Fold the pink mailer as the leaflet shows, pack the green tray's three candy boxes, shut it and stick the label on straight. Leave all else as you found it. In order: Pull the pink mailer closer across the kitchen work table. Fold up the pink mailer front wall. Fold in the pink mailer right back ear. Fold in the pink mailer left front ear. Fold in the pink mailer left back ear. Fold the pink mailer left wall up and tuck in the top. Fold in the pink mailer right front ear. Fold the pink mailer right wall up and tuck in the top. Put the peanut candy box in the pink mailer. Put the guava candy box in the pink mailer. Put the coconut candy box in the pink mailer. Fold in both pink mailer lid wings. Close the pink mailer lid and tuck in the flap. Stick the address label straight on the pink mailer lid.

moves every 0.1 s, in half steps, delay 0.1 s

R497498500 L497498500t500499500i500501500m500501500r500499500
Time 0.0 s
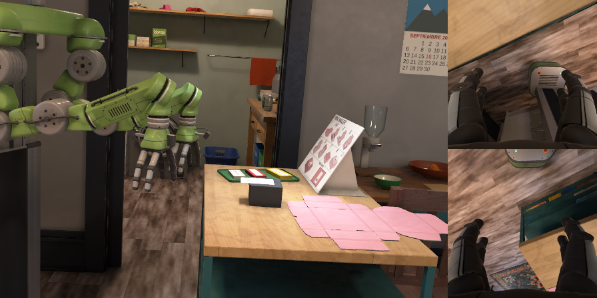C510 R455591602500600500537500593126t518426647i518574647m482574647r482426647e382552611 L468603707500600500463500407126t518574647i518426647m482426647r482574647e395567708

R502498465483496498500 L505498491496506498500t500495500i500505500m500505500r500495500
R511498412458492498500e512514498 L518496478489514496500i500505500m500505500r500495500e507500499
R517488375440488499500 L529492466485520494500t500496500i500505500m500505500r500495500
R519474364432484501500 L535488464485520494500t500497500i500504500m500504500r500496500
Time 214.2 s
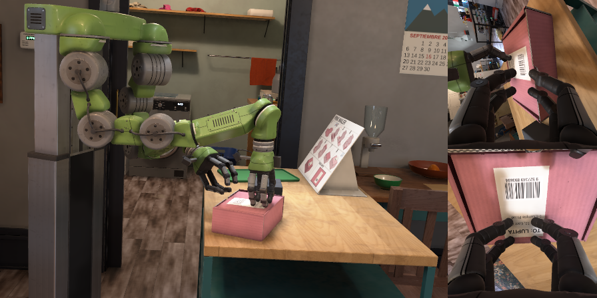C510 R531605621505600501535498594030t518477646i518523647m482523646r482477646e453559622 L506600641564555446458584536020t518518647i518482647m482481647r482518646e422592732

R481512505498500501500 L544476554538540534500
R475510507497500503500 L554476557542542533500
R473508509t501497502r500499500 L559478563545540530500
R470506511 L564480566546536525500
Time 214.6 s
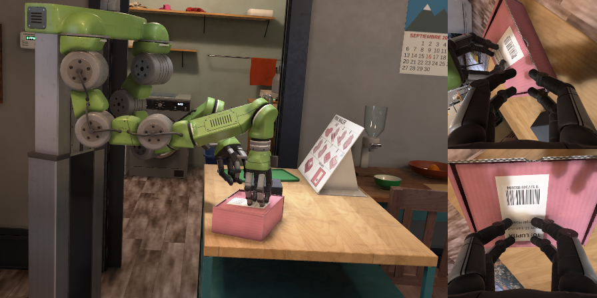C510 R528605622504600499535500594031t518475647i518522646m482523646r482478647e451560623 L515597653534579449457561567020t518518647i518482647m482482647r482518646e432588716

R466508512t501499501 L567482570543532522500
R466508512 L567486570539532517500
R466508512t501500500 L564490566536534512500
R466508512 L564494566532534508500
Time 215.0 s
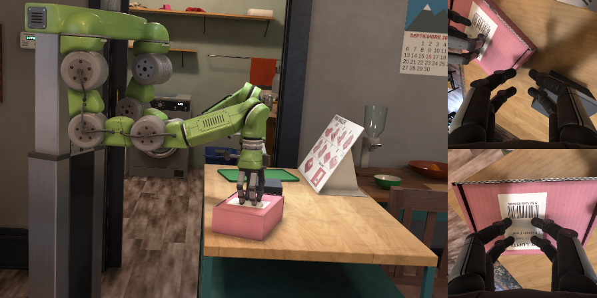C510 R522606624504600498535500594031t519475647i518523647m482523646r482477647e445561624 L529594668510595470470532590020t518518647i518482647m482482647r482518646e455574708

R468508511 L563496568528534503500
R468508511t500501500 L563498568527536501500
R469508510 L559500563525534503500
R478506508 L536500538517520502500
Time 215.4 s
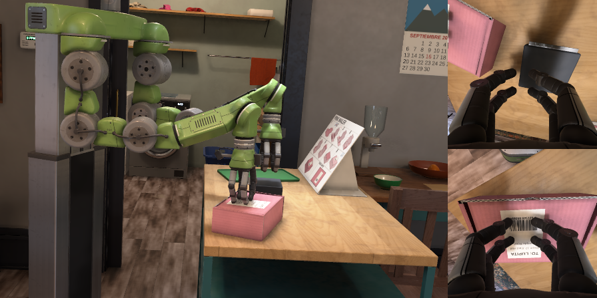C510 R516606626504600499535500594029t519477647i518522646m482523646r482477647e440563624 L542594683501599487495513599020t518518647i518482647m482482647r482518646e471563707

L510500512
R493506501 L499500498
R494506499 Le490482500
Le490480500
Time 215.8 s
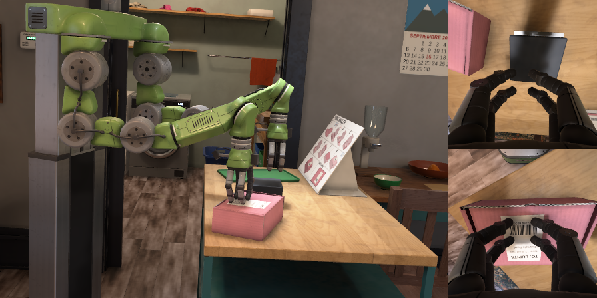C510 R515606627504600499535500594028t519478647i518522646m482523646r482477647e437563625 L545594687500600492500508600020t518518647i518482647m482482647r482518646e475560707

Rt500499500
hold
L497500497
hold
hold
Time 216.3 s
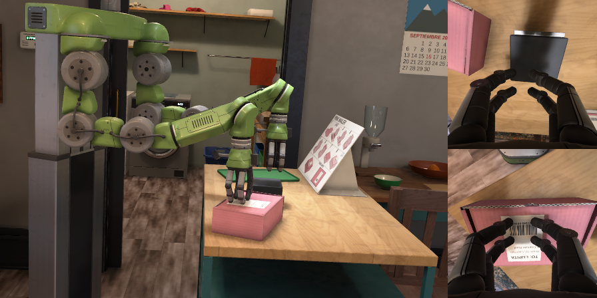C510 R515606627504600499535500594029t519478647i518522646m482523646r482477646e438563625 L545594686500600493500507600020t518518647i518482647m482482647r482518646e476560706

L497500500
Rr500501500
hold
R496492498t500492500i500508500m500506500r500494500 Lt500505500i500495500m500495500r500505500
R496466498t500485500i500516500m500512500r500487500 Lt500511500i500489500m500489500r500511500
R493452482t500483500i500519500m500516500r500482500 Lt500515500i500485500m500484500r500516500
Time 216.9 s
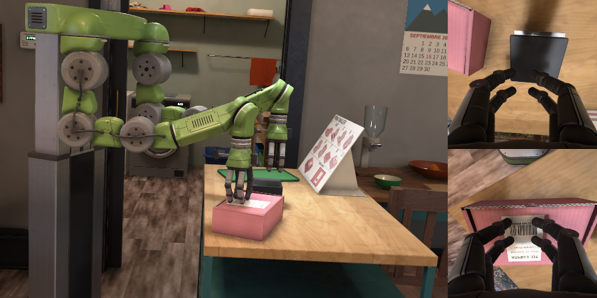C510 R514605626503600499535500594037t519473647i518526647m482525646r482475647e438563625 L545594686500600493500507600025t518521647i518480647m482480647r482520646e475561706

R486460454i500513500m500513500 Lt500517500i500482500m500482500r500518500
R481478428t500495500i500506500 Lt500513500i500486500m500486500r500513500
R480488411501500502500 Lr500508500
R477494405r500499500
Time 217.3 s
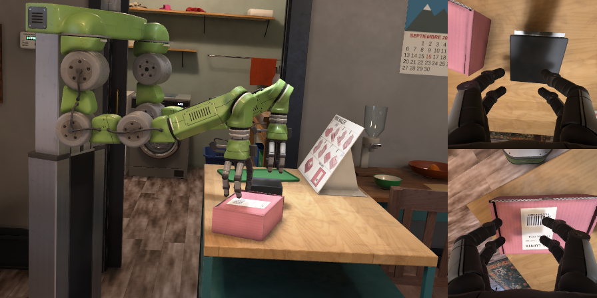C510 R512598616504600499535499594066t519459647i518541647m482540647r482459646e436559622 L545594686500600492500508600063t518540647i518461647m482461647r482539647e475561706

R479496404503500500500
R477496405
R476494404501500502500
R476494404
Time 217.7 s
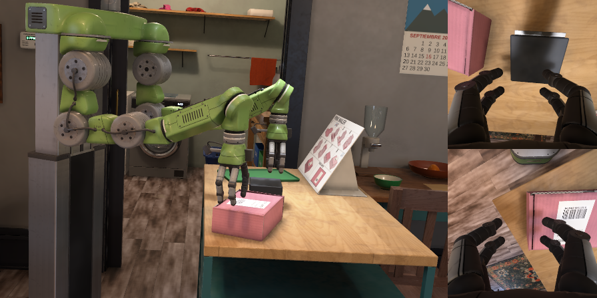C510 R508597595503600501535498594066t519459647i518541647m482540646r482459646e435558614 L545594686500600493500507600066t518541647i518459647m482459647r482541647e475561706

R477494405501500502500e508500462
R477494405e509502460
R479496404e509492460
R482496427500500500500
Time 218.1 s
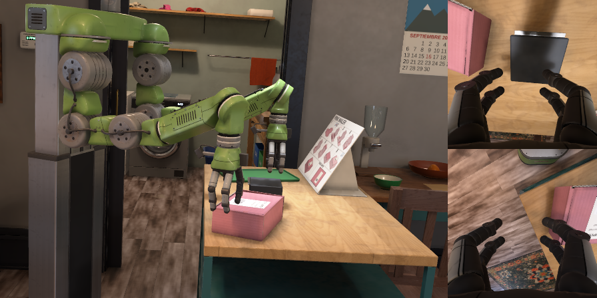C510 R503596575502600503534497594066t519459647i518541647m482540646r482459646e436558606 L545594686500600493500507600066t518541647i518459647m482459647r482541647e475561706

R489496465
hold
hold
hold
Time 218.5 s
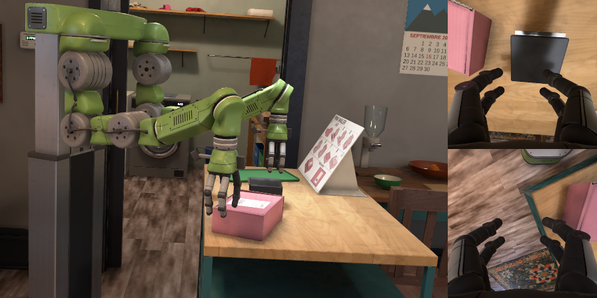C510 R502596567502600503535496594066t519459647i518541647m482540646r482459646e436556602 L545594686500600493500507600066t518541647i518459647m482459647r482541647e475561706

hold
hold
R498500501
hold
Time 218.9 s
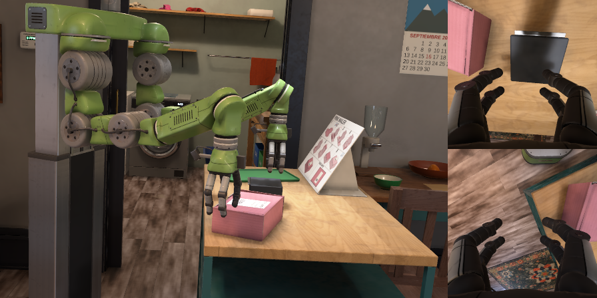C510 R502596568502600503535497594066t519459647i518541647m482540646r482459646e436556602 L545594686500600493500507600066t518541647i518459647m482459647r482541647e475561706

L497496503
R497498503
hold
L498500501
